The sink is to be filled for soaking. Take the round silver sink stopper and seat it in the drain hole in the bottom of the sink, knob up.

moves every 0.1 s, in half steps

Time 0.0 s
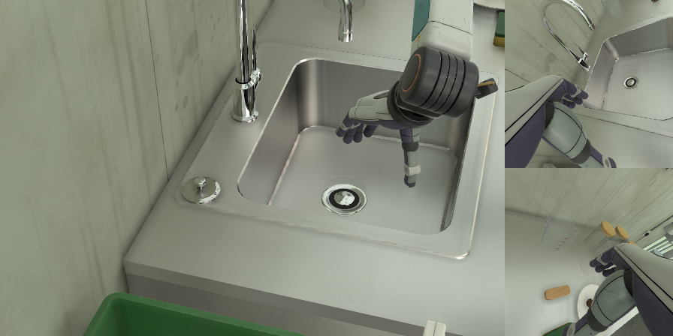C540 R605676638500600500454500589093t515490622i521603619m504605623r487605619l472601598e700637619 L541691480500600500546500411093t515510622i521397619m504395623r487394619l472398598e570622529

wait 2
Li501500500r500508502l500502501
Li502500500m501500500r500536501l501519507
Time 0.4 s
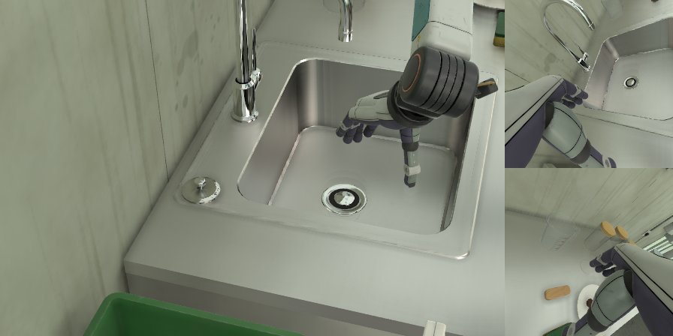C540 R605676638500600500454500589093t515490622i521603619m504605623r487605619l472601598e700637619 L541691480500600500546500411093t515510622i521397619m504395623r487396620l472399599e570622529

Lm502500500r501558485l504543503
Li502500500r503561465l509561482
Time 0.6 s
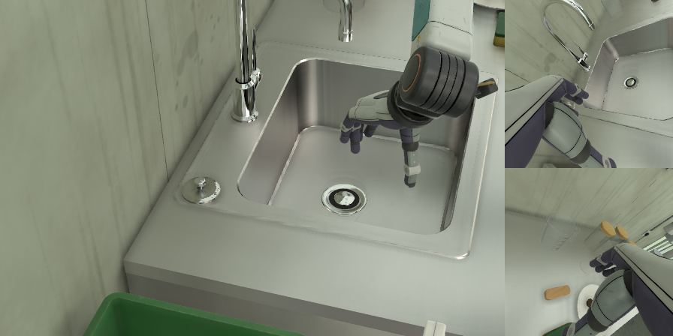C540 R605676638500600500454500589093t515490622i521603619m504605623r487605619l472601598e700637619 L541691480500600500546500411093t515510622i523397619m505395623r487428621l473417605e570622529

Lr504540462l509549468
Lr503517471
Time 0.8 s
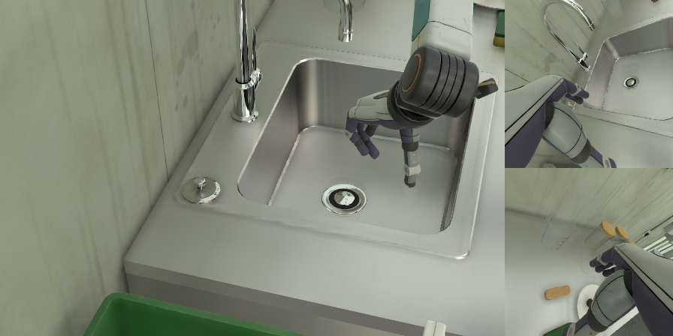C540 R605676638500600500454500589093t515490622i521603619m504605623r487605619l472601598e700637619 L541691480500600500546500411093t515510622i524397619m506395623r490464593l479460589e570622529

Ll503508483
hold
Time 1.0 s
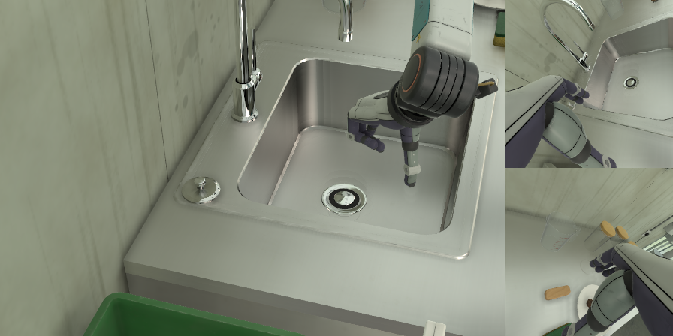C540 R605676638500600500454500589093t515490622i521603619m504605623r487605619l472601598e700637619 L541691480500600500546500411093t515510622i524397619m506395623r491468581l481467574e570622529

L491504505500498500500t500496500i500503501m500504500r500501497l501501497e504494500
L476512516500494500500t500493500i500506502m500507500e511484500
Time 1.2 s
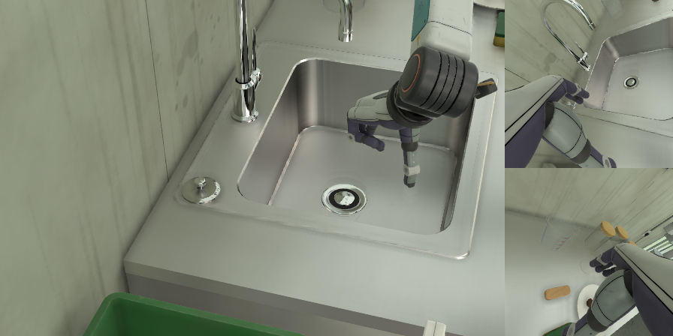C540 R605676638500600500454500589093t515490622i521603619m504605623r487605619l472601598e699637619 L540691481500600500547500412093t515509622i524397619m506396623r491468579l481468572e570622529

R501498498 L455522529500488500500t500490500i500509503m500510500l501500499e510490507
L436530538500480500500t500489500i500508502m500511500
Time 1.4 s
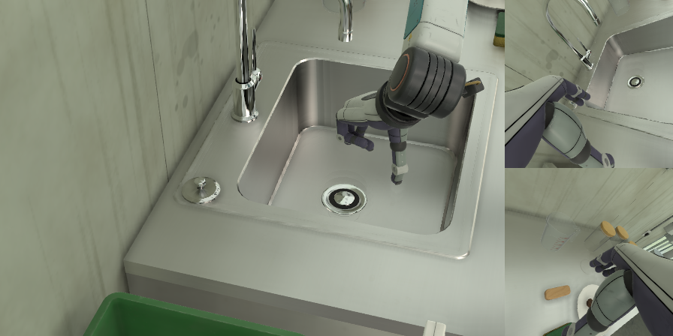C540 R605676638500600500454500589093t515490622i521603619m504605623r487605619l472601598e699637619 L535694484500600500550500414087t515503622i524402621m506402623r491469578l481468571e571620529

L425536544500472500500t500489500i500509502m500511500
L423538548499468502500t500488500i500509501m500511500
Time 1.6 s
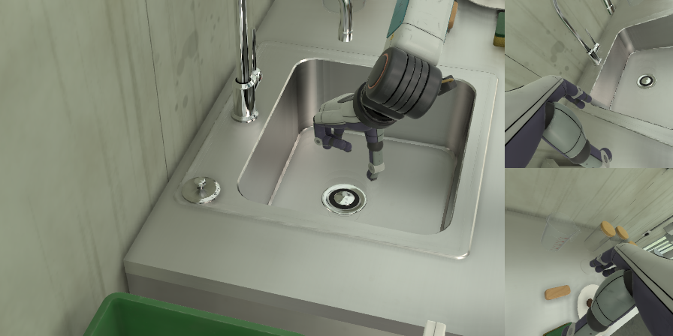C540 R605676638500600500454500589093t515490622i521603619m504605623r487605619l472601598e699637619 L527698488501600500559500419074t515497622i524407622m506409623r491469578l482468571e571623532

L425536548499466502500t500490500i500510501m500511500
L426534545499466502500t500493500i500511500m500511500
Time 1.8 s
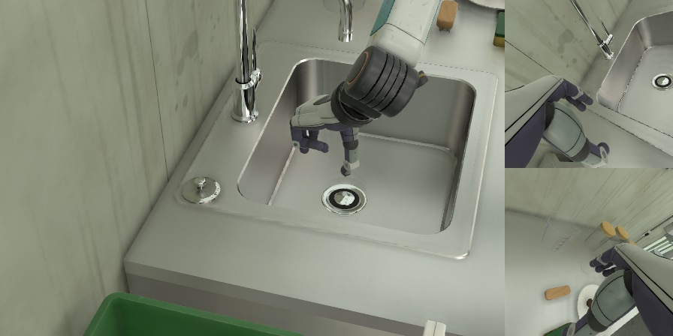C540 R605676638500600500454500589093t515490622i521603619m504605623r487605619l472601598e700637619 L519702494501600500569499427060t515490622i524414623m506415623r491469578l482468571e571626536

L426534545499464502500t500494500i500505500m500505500
R500500500 L426536545501464503500t500495500i500504500m500504500
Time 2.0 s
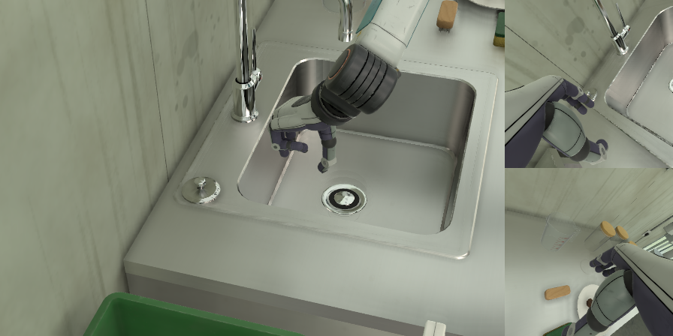C540 R605676638500600500454500589093t515490622i521603619m504605623r487605619l472601598e700637619 L511706498501600500578499437051t515486622i524419623m506421623r491469578l482468571e572630540

L426536547501466503500t500502500
L423536548499466502500t501489498i499511500m500511498r500501497l501500498
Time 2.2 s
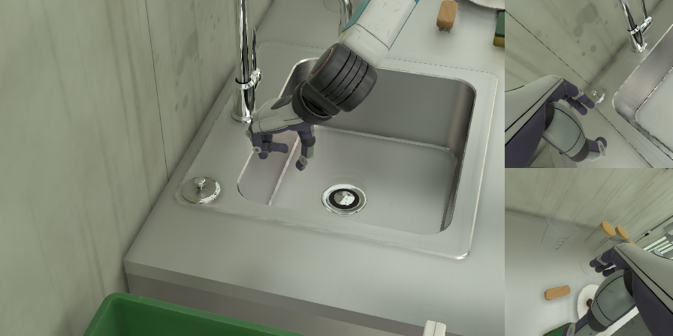C540 R605676638500600500454500589093t515490622i521603619m504605623r487605619l472601598e700637619 L502710503500600500585500447048t515484622i524420623m506422623r491469578l482468571e572634542

L420538549500468500500t500503500i500502500m501501500r500500499l501500500
L418540550500472500500t500499500
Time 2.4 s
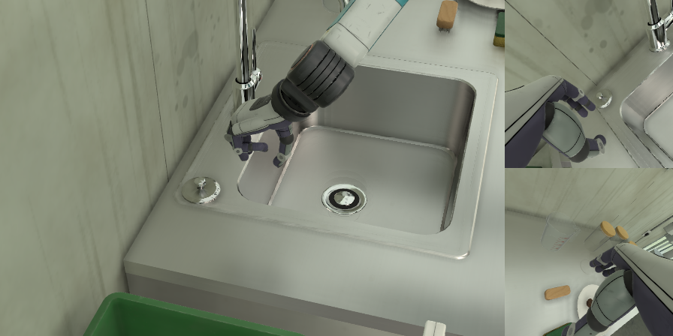C540 R605676638500600500454500589093t515490622i521603619m504605623r487605619l472601598e700637619 L494714509501600500591499458038t516480621i523426623m506428622r491469577l482468569e571638544

L419540546499480502500t499502501i500497500
L425538544499488502500m500498500
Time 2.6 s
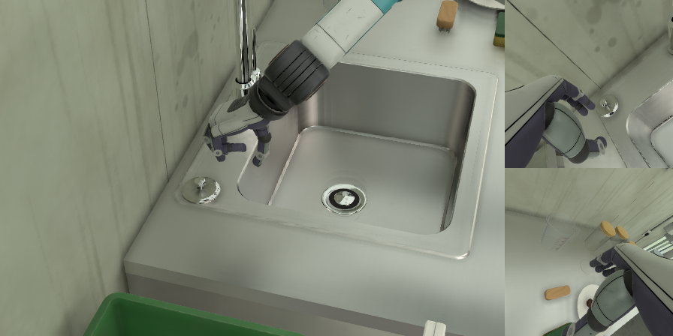C540 R605676638500600500454500589093t515490622i521603619m504605623r487605619l472601598e700637619 L485719514501600500594499466045t515483622i524423623m507424623r491469578l482468570e569644545

L439534535t500499500
L455530524
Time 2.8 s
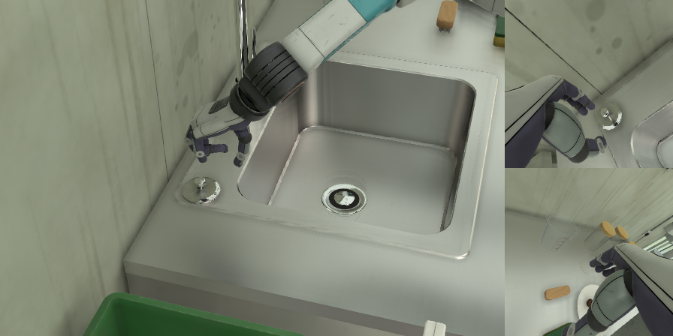C540 R605676638500600500454500589093t515490622i521603619m504605623r487605619l472601598e700637619 L478722519501600500595499468044t515482622i524423623m507423623r491469578l482468570e567649543

L474520511
hold
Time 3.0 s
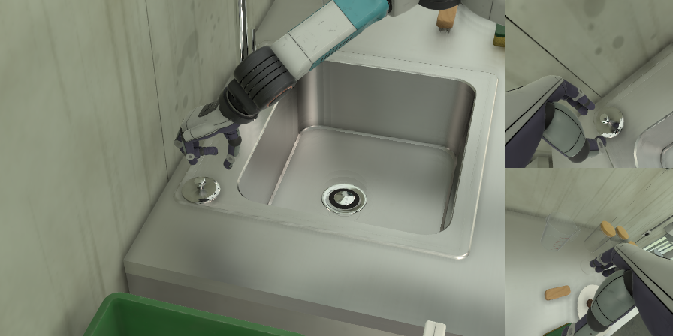C540 R605676638500600500454500589093t515490622i521603619m504605623r487605619l472601598e700637619 L475725520501600500595499468044t515482622i523423623m507423623r491469578l482468570e565652542

hold
hold
